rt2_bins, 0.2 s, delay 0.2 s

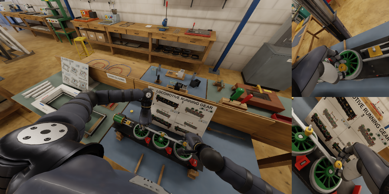R 384 -95 160, 0 1 -100, 94 35 1, 17, tips 15 30 124, 24 63 125, 6 62 124, -11 43 56, -22 42 51. L 378 185 159, 0 0 -100, 94 35 0, 18, tips 14 -30 124, 23 -64 125, 6 -62 124, -10 -43 56, -22 -42 51. Base. Camera 121 34 770, 60 30 -74, 45 -89 0

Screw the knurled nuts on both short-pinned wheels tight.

0 128 128 128 129 128 110 249 128 128 128 128 128 128 128 128 128 128 128 128 128 128 128 128 128 128 129 129 110 247 128 128 128 128 128 128 128 128 128 128 128 128 128 128 128 128 128 128
